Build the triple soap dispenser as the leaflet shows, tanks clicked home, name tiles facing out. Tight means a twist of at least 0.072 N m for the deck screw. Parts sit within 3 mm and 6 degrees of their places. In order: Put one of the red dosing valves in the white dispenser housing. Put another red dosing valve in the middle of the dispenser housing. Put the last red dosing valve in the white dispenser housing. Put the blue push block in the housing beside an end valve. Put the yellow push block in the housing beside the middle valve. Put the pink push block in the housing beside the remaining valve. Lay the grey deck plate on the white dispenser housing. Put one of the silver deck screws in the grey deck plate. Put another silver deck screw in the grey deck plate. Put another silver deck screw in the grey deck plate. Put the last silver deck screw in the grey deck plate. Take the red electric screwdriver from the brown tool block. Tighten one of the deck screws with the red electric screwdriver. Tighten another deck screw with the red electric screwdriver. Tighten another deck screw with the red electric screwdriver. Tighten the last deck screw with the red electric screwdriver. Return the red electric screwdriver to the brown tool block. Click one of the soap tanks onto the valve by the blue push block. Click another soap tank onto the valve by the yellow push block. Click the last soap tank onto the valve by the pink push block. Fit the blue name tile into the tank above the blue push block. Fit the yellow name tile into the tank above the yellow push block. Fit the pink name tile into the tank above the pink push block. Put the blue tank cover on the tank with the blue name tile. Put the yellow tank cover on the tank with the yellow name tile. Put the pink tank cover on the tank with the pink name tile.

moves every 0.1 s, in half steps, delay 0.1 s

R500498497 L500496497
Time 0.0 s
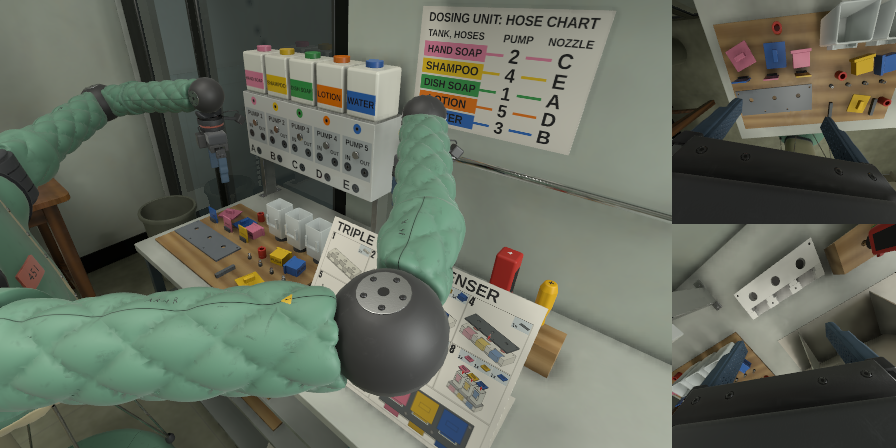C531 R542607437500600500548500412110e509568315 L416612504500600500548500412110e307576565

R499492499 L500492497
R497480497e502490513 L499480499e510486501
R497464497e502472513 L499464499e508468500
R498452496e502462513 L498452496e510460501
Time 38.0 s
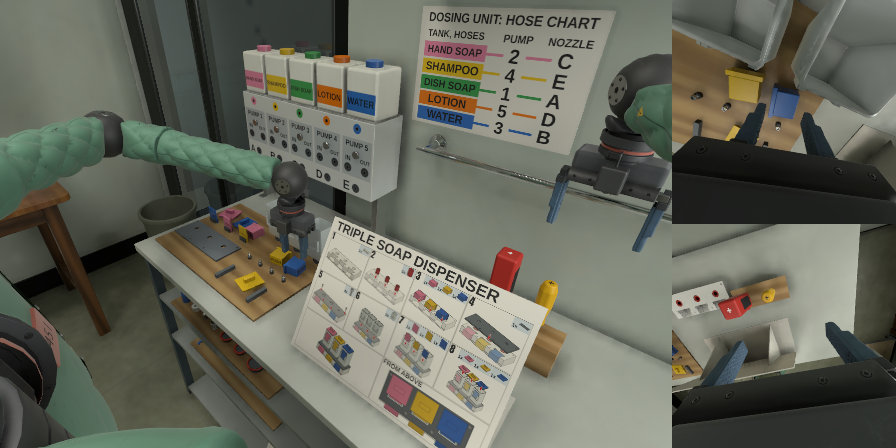C531 R601582379500600500573500432110e578547255 L471652460500600500585500447050e350577488

L498532501e511516499
L497516499
L497504499499500498460
L497498499499500498460
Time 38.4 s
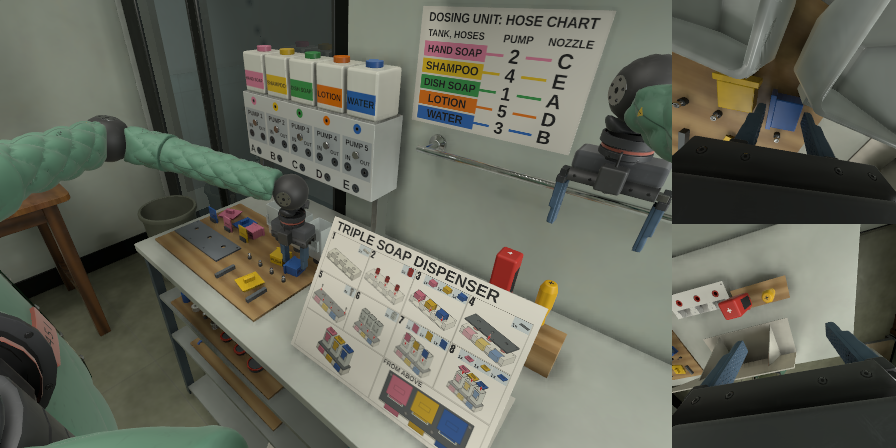C531 R601582379500600500573500432110e578547255 L471659461500600500586501448050e350579488

L497496499500500500460
L499496498500500500460
L499494498500500500490
L501480497500502500490
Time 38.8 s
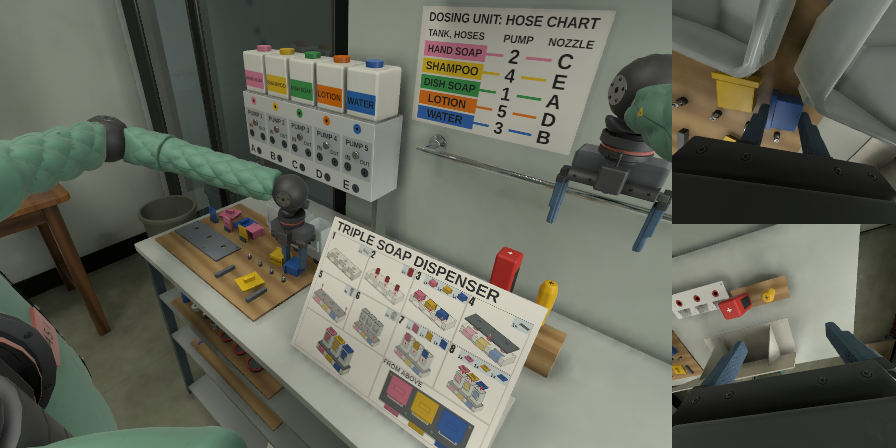C531 R601582379500600500573500432110e578547255 L471659460500600500586500448042e350579488

L509464491500506500490
L534458470500516500500
L560462451500528500500e581492501
L580474442502536499500e605494497
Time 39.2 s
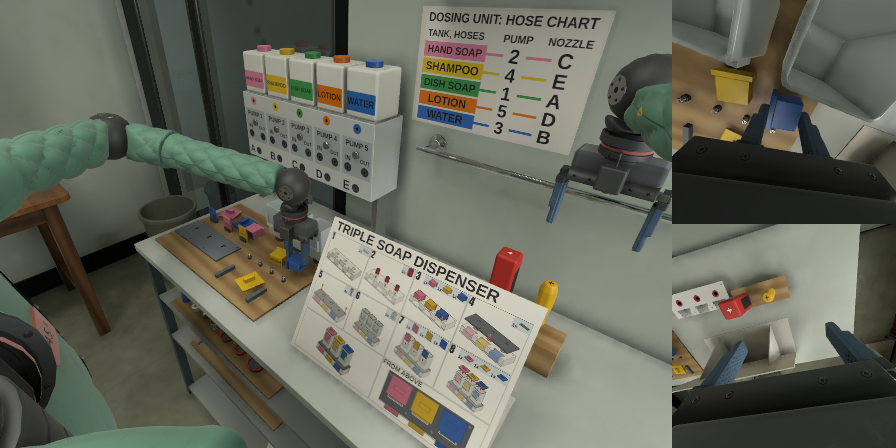C531 R601582379500600500573500432110e578547255 L475653457500600500582500443042e354578488

L593482442502544499500e616500491
L601486456500552500500e618504485
L601484476499556498500e613498481
L601482497499558498500
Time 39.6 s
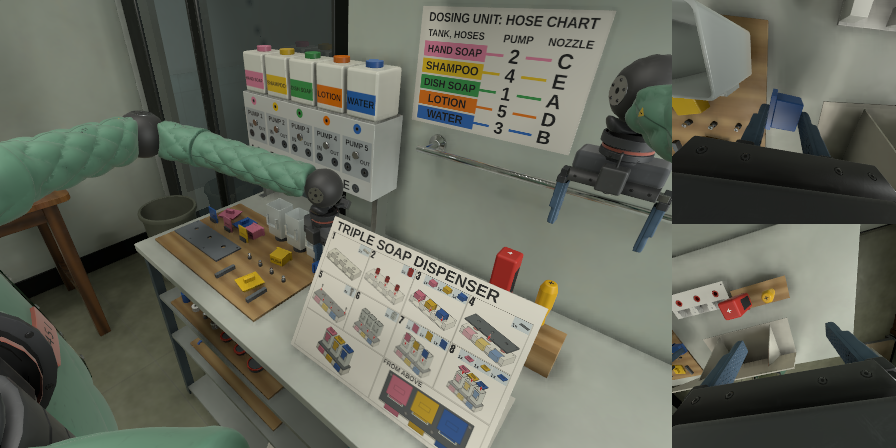C531 R601582379500600500573500432110e578547256 L495649446499600500559501419042e377576487

L599482514499558498500
L596482518502560499500
L599482514502562499500
L595486498501560497500e601496463
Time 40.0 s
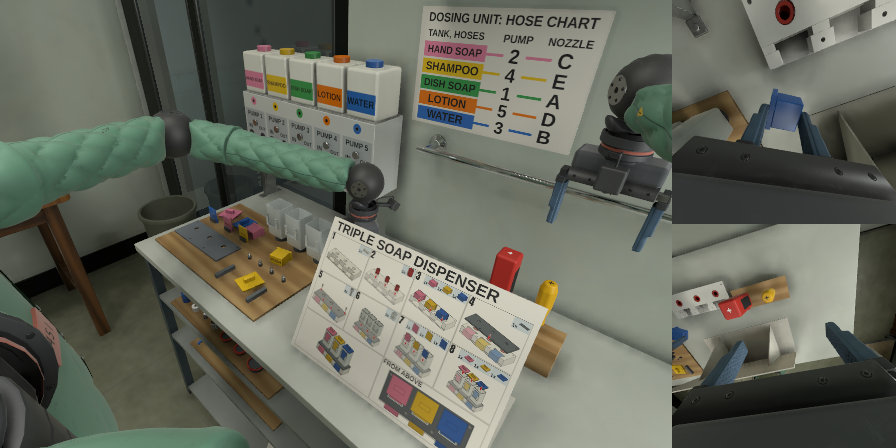C531 R601582379500600500573500432110e578547256 L518646447500600500517500401042e397574482

L594488480501560497500e602494457
L594488460502560499500
L590490444502556499500
L582496434501552497500
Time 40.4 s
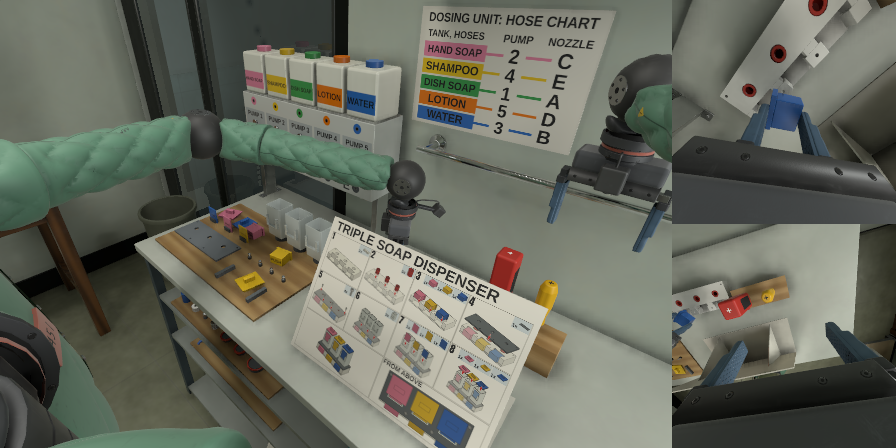C531 R601582379500600500573500432110e578547255 L540644443499600500471500404042e418572474

L578502430499550498500e598510437
L564514437500540500500
L546522452502530499500
L525524470501518497500
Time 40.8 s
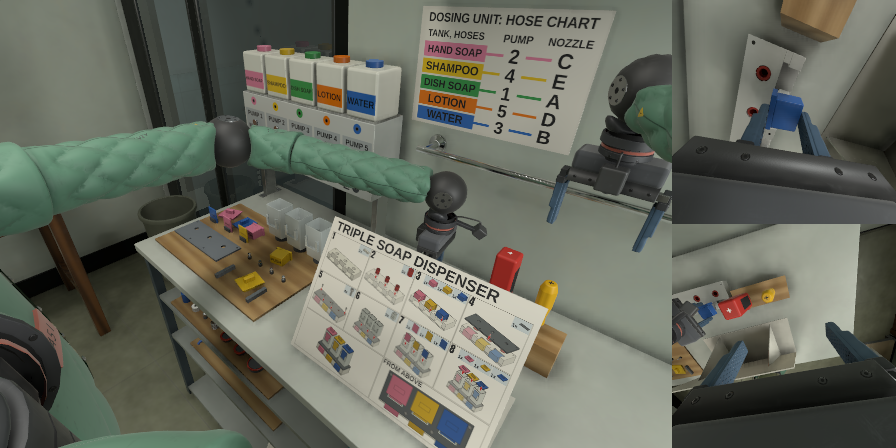C531 R601582379500600500573500432110e578547256 L558645429499600500439499421042e436573462

L509520488499508498500
L501510497
hold
hold
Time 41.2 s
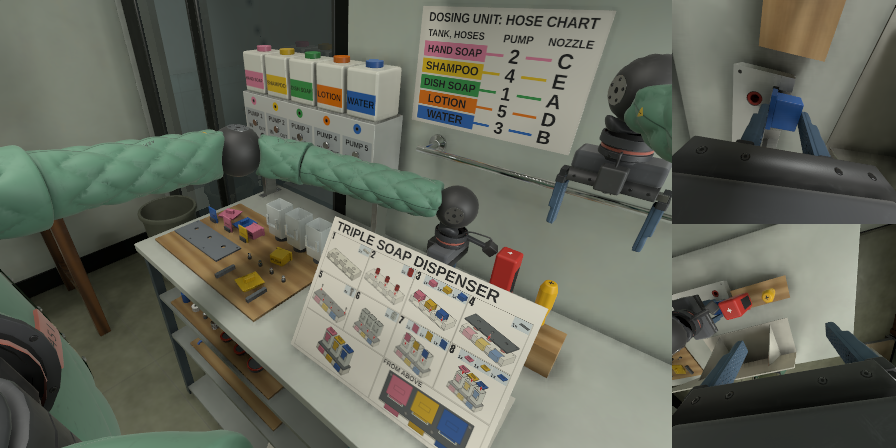C531 R601582379500600500573500432110e578547256 L562650425500600500432500427042e440576459

L497498499
L497502499
L497506499
L496506500
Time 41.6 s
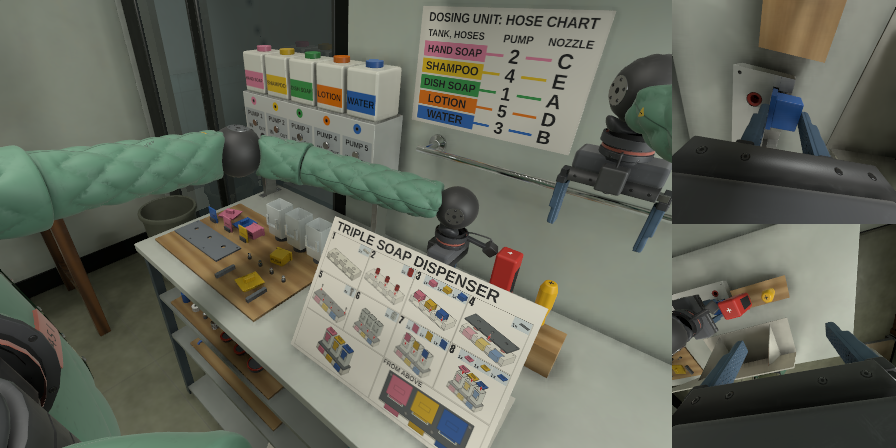C531 R601582379500600500573500432110e578547256 L562651425500600500432500427042e440576459

L496504500
L497504499
L497504499
L497504499
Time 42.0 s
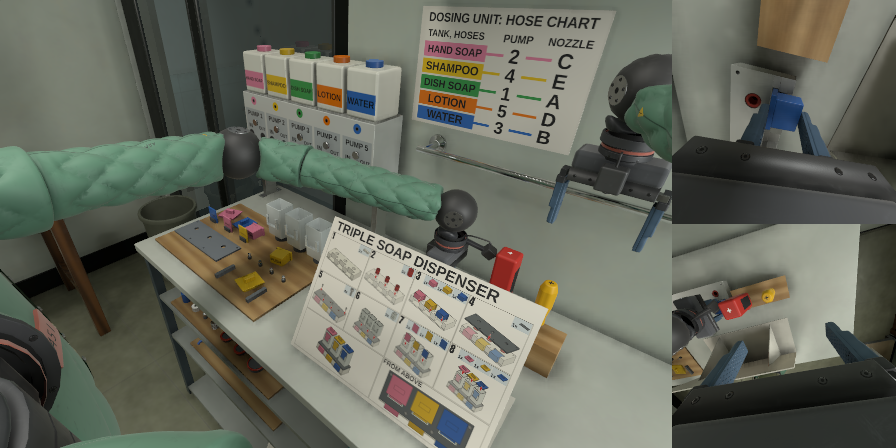C531 R601582379500600500573500432110e578547256 L562652425500600500432500427042e440577459

L498506501
L498508501
L496506500
L497506499
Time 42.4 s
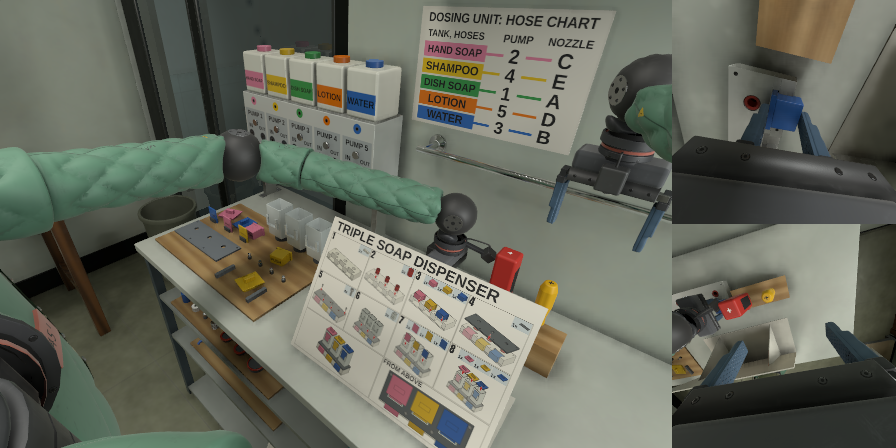C531 R601582379500600500573500432110e578547256 L562655425500600500432500427042e440579458

L497506499
L497506499
L497504499
hold
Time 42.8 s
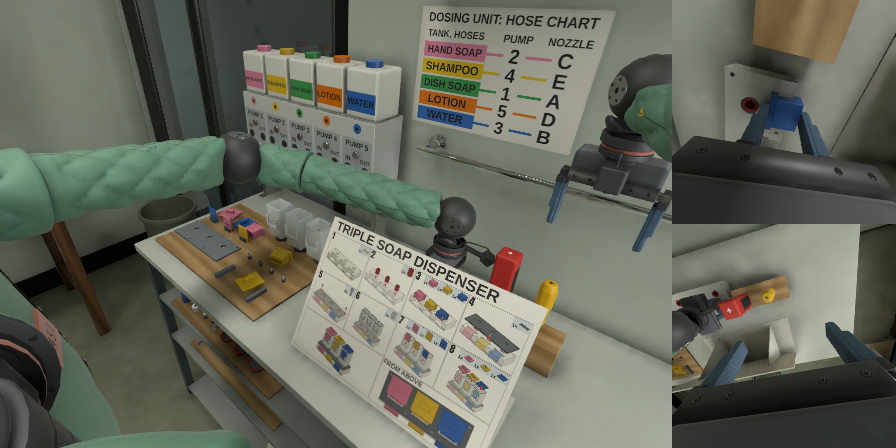C531 R601582379500600500573500432110e578547256 L561657425500600500432500427042e440580458

L497498499
hold
hold
L498496501500500500510
hold
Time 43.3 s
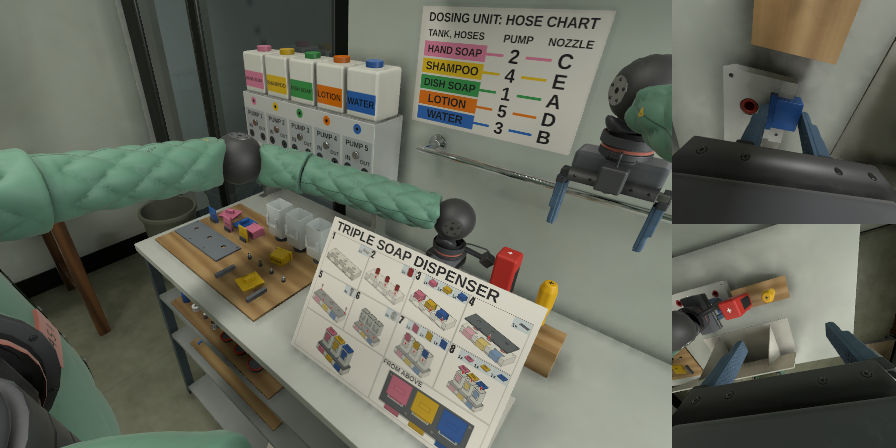C531 R601582379500600500573500432110e578547256 L561657425500600500432500427042e440580458

hold
hold
L497486499
L496466500e512486493
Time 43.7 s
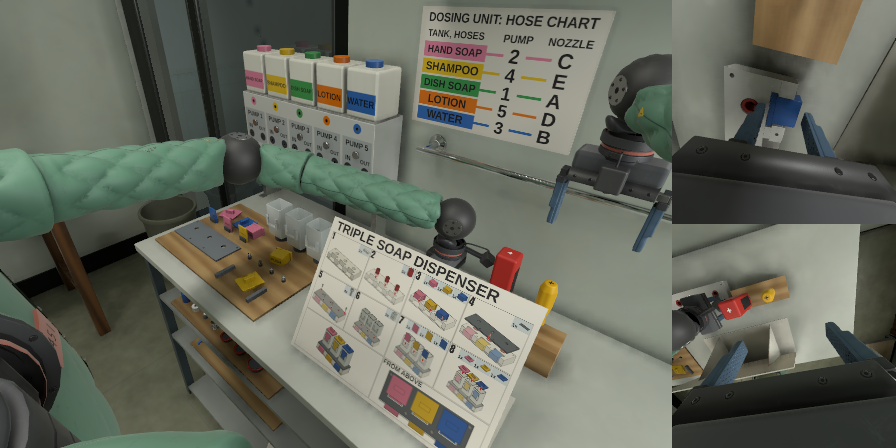C531 R601582379500600500573500432110e578547256 L562657425500600500432500427052e440580458

L482448505500494500500
L460436515500482500500
L430444527500470500500
L408452539500460500500e429482550
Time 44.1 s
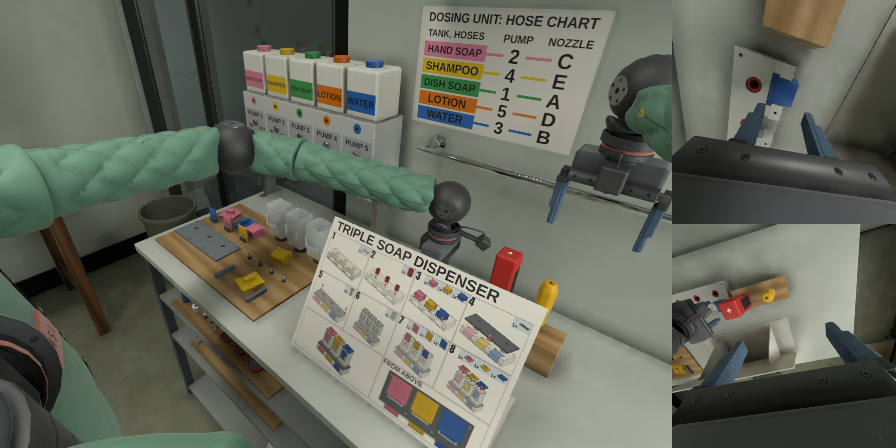C531 R601582379500600500573500432110e578547256 L556646427500600500439500421052e436575462

L394464544500454500503e417488552
L392468544500450500500e409496550
L389470543498448501505e407496547
L392472541498448501500e412494539
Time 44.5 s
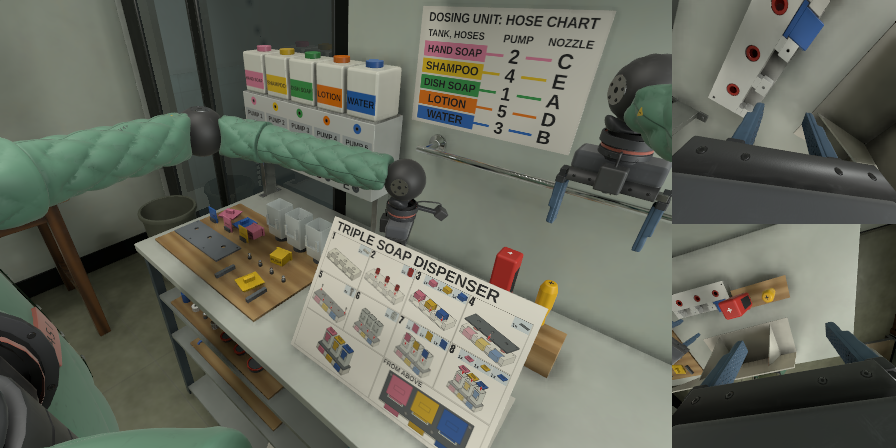C531 R601582379500600500573500432110e578547256 L533639437501600500471501404057e415570475

L395472542498448501500e407496535
L392470541498446501500e405494532
L391472542499446503503e405496527
L391476542501446502500e401498523
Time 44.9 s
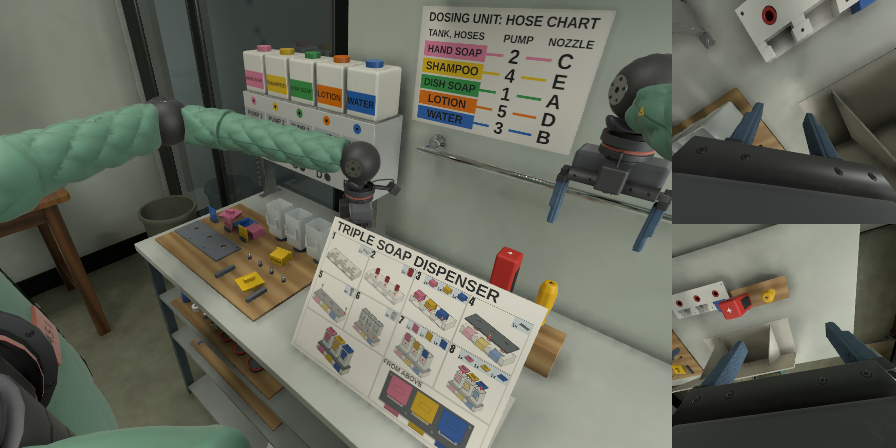C531 R601582379500600500573500432110e578547255 L510633446501600500512500401060e392567484

L393478543500446500500e400494518
L392490541498446501500e400498514
L393504543498448501503
L394512544500448500500
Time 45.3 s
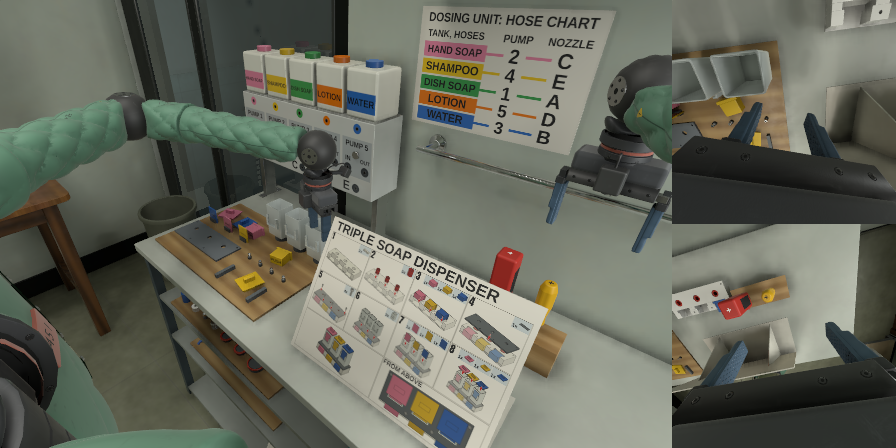C531 R601582379500600500573500432110e578547255 L486630455501600500551500414063e367565489

L395534542500448500500
L401552541498452501500e412524494
L416560535499460503500e430520493
L439560527501470502500
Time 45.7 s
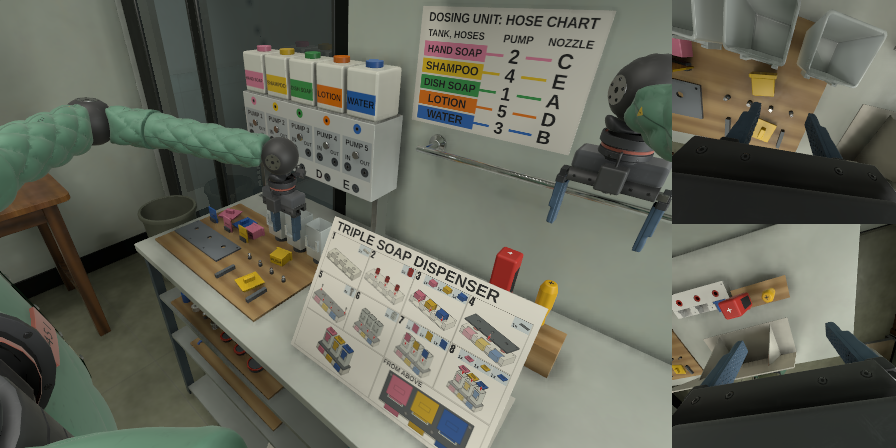C531 R601582379500600500573500432110e578547255 L465639465500600500579500438063e343568489

L459556516500480500500
L479538507500490500500
L492520502
L497508499
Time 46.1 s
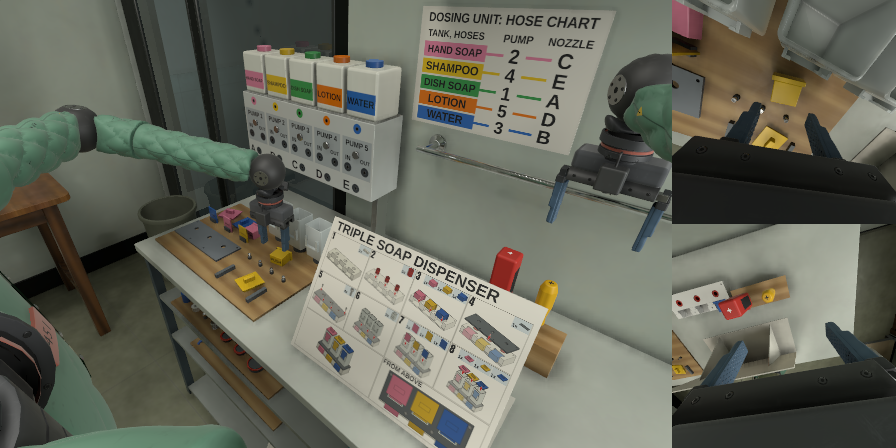C531 R601582379500600500573500432110e578547256 L457649468500600500586500449063e334573487

L499500498
hold
hold
L499512498
L497528499
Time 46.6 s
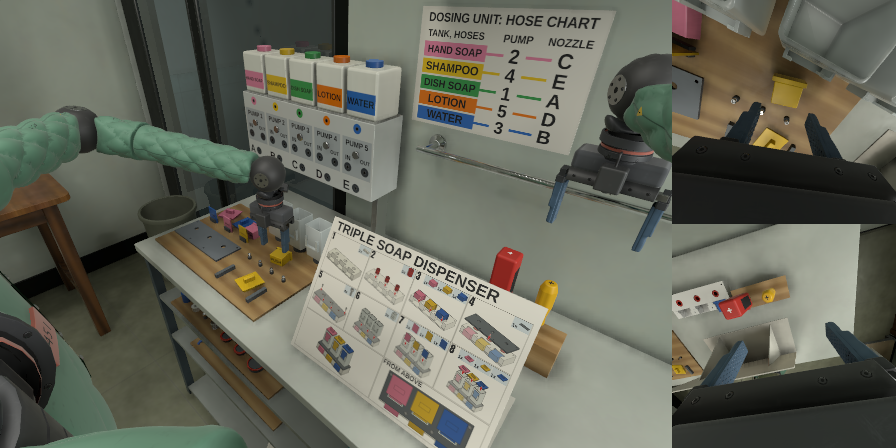C531 R601582379500600500573500432110e578547256 L457650468500600500586500449063e334573487

L497540499
L498544501
L498536501
L497522499
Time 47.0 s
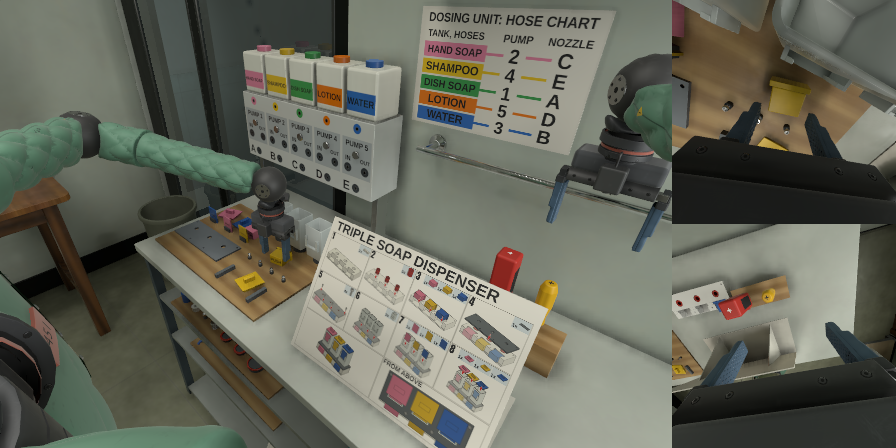C531 R601582379500600500573500432110e578547256 L457659468500600500586500449063e335577487

L497510499e513500502
L497502499499500498460e510500501
L499496498499500498460
L499498498500500500460
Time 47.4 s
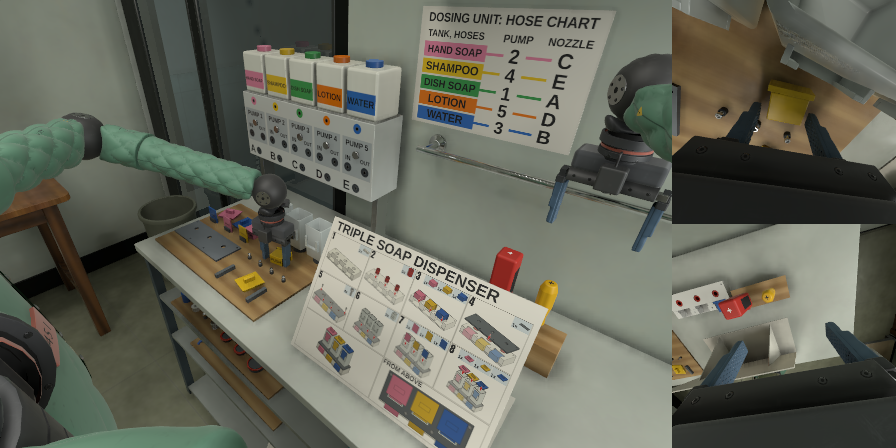C531 R601582379500600500573500432110e578547255 L457662468500600500586500449063e335578487

L500498500502500499460
L498494501500500500490
L499478498500500500490
L503456494500502500490
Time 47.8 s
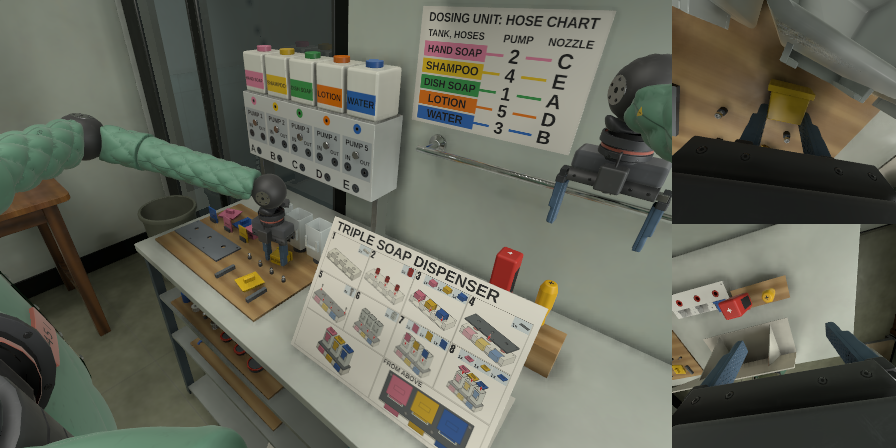C531 R601582379500600500573500432110e578547256 L457662468500600500586500449043e335578487

L515430478
L530412463500502500500e543472508
L544404448500504500500e560468510
L559408442500506500500e578474509
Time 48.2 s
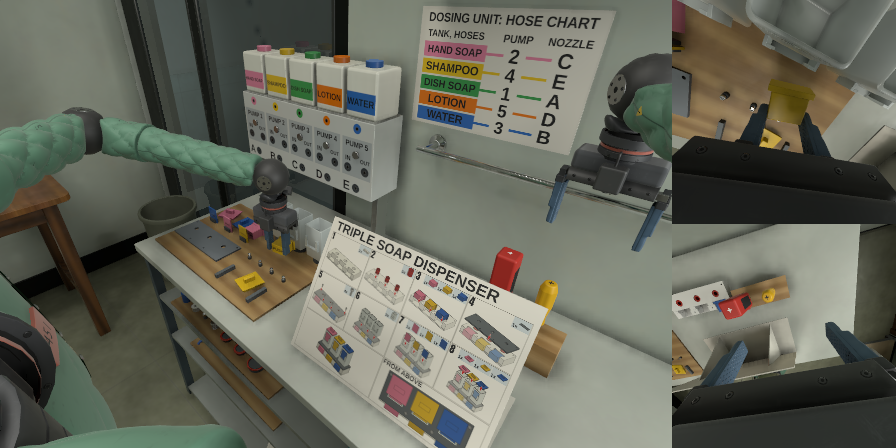C531 R601582379500600500573500432110e578547255 L461648463500600500585500448043e338573488

L577416444500506500500e598476508
L592428452500506500500e618476503
L605444463500506500500
L614456471500506500500
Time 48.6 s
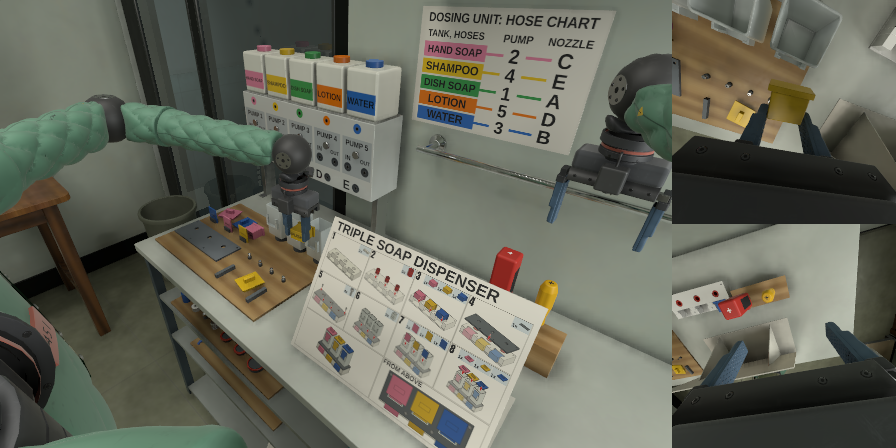C531 R601582379500600500573500432110e578547256 L478630452500600500583500444043e357566489

L617468481500506500500
L620482486501506497500e629496477
L624496484501506497500
L620510482501506497500
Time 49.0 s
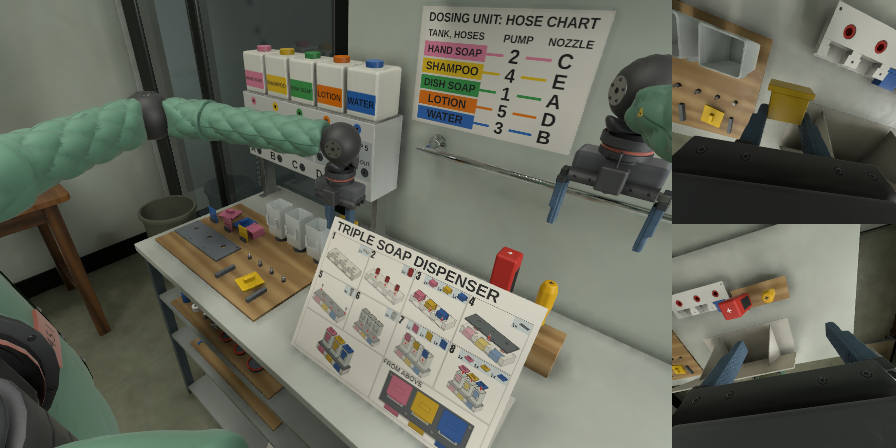C531 R601582379500600500573500432110e578548256 L505623447499600500580500440043e385563486

L616532475501508497500
L604554470501508497500e612536454
L586574466501508497500e596544454
L569586464501508497500e589550454
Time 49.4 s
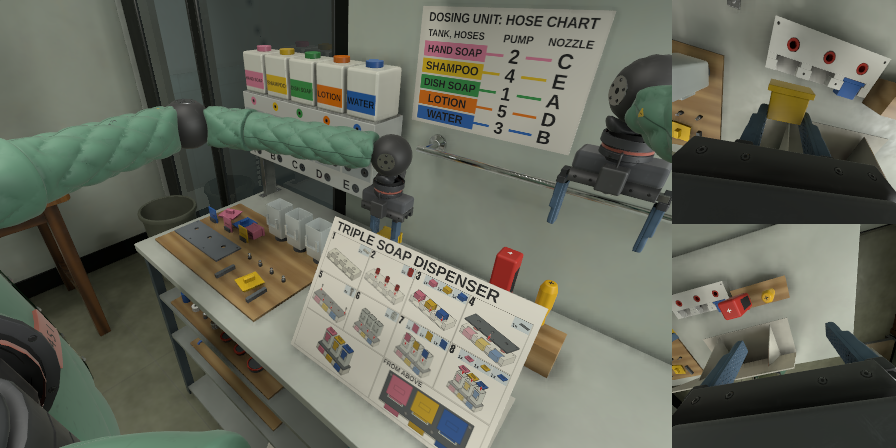C531 R601582379500600500573500432110e578547256 L531630442500600500577500436043e409567478

L549588469502506499500
L532572480502504499500
L515552490
L501534497499502498500
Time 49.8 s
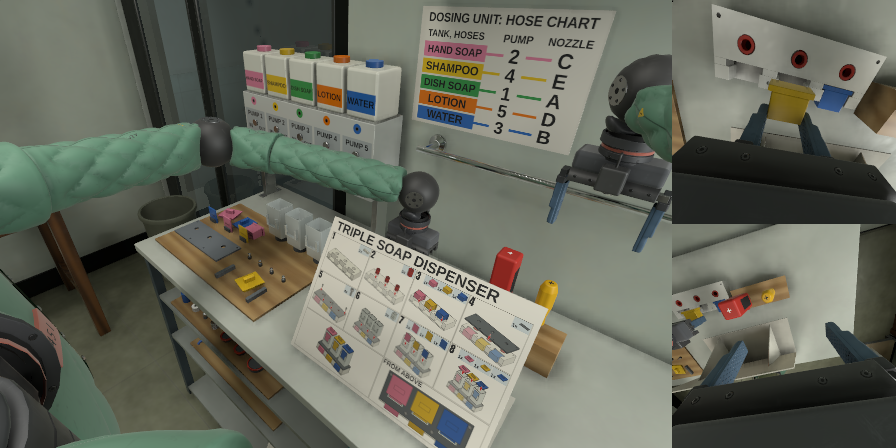C531 R601582379500600500573500432110e578547256 L544648435499600500574501432043e423576471

L497514499
hold
hold
hold
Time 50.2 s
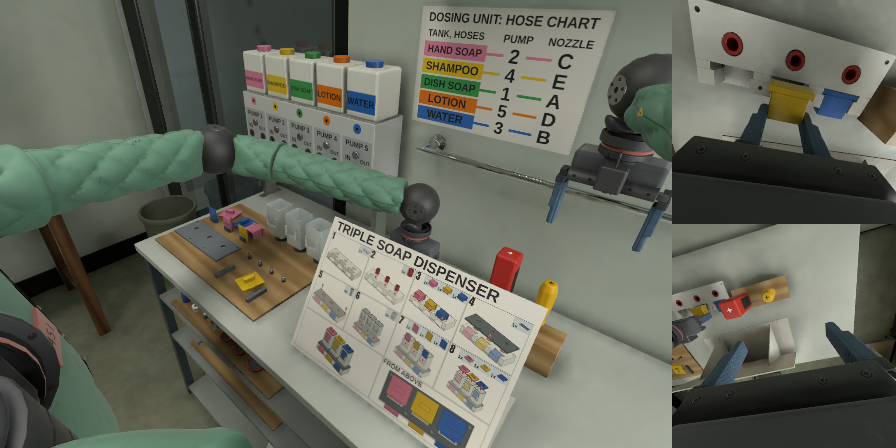C531 R601582379500600500573500432110e578547256 L544653434500600500573500432043e423579470

L497498499
L496502502
L496506502
L496506500
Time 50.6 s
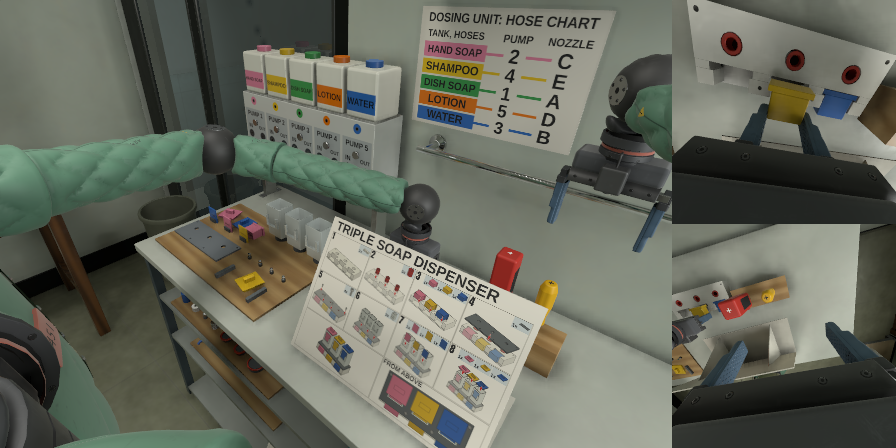C531 R601582379500600500573500432110e578547256 L544653434500600500573500432043e423580470

L497504499
L497504499
L497504499
L497506499
